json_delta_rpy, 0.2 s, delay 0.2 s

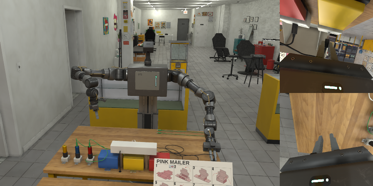R 420 -387 202, -5 13 -99, 94 34 0, 23. L 774 470 82, 90 -2 -43, 2 100 0, 13. Base. Camera 2124 99 943, -95 -8 -30, -8 100 0

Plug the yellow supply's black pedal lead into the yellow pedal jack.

{"left": {"position": {"x": -0.6, "y": 0.0, "z": -3.8}, "grip": 0.00}}
